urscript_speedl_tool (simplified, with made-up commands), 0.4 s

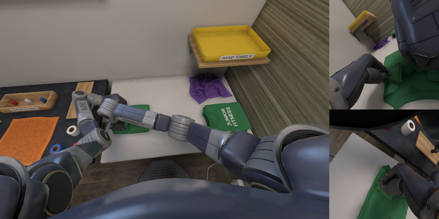R -243 652 245, 42 91 5, -91 42 8, 0, tips 13 40 124, 22 50 126, 2 51 126, -12 47 121, -28 49 109. L -257 653 385, 42 91 4, -87 42 -27, 0, tips 14 -42 125, 22 -54 127, 1 -53 126, -13 -47 122, -28 -49 109. Base. Head -6 60. Camera 1497, 0 87 50, 100 0 0

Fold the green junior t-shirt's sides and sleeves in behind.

right: speedl(in_tool([0.000, 0.000, 0.000, 0.00, 0.00, 0.00]), a=5)
right: rq_move(255)
right: set_thumb([0.000, 0.000, 0.000])
right: set_index([0.000, 0.000, 0.000])
right: set_middle([0.000, 0.000, 0.000])
right: set_ring([0.000, 0.000, 0.000])
right: set_little([0.000, 0.000, 0.000])
left: speedl(in_tool([0.001, -0.002, 0.001, 0.00, 0.00, 0.00]), a=5)
left: rq_move(255)
left: set_thumb([0.000, 0.000, 0.000])
left: set_index([0.000, 0.000, 0.000])
left: set_middle([0.000, 0.000, 0.000])
left: set_ring([0.000, 0.000, 0.000])
left: set_little([0.000, 0.000, 0.000])
set_base([0.000, 0.000, 0.000])
set_head([0.00, 0.00])
